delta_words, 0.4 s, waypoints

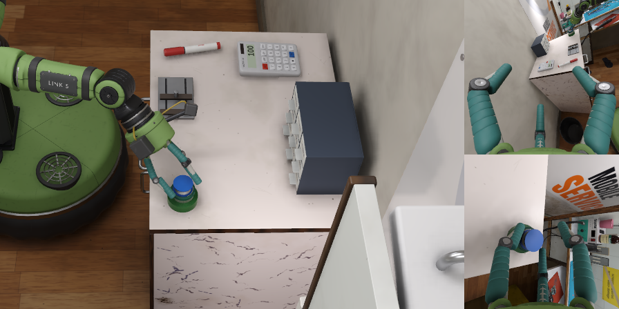R 12 1255 869, 62 63 -46, 51 -78 -37, 63. L -50 1037 1653, 39 18 -90, -92 4 -39, 102. Camera 1326, 7 80 60, 100 -8 0

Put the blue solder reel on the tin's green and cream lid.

R left 16 up 22 away 12 tipaway 0 L right 0
